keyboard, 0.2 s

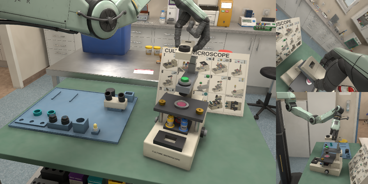R 188 199 779, -17 97 -16, 95 11 -30, 44, tips 20 19 149, 31 83 150, 8 82 150, -13 51 68. Camera 561, 1 45 89, 100 -3 0

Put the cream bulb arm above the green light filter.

> d14 f7 s11 e4 x15
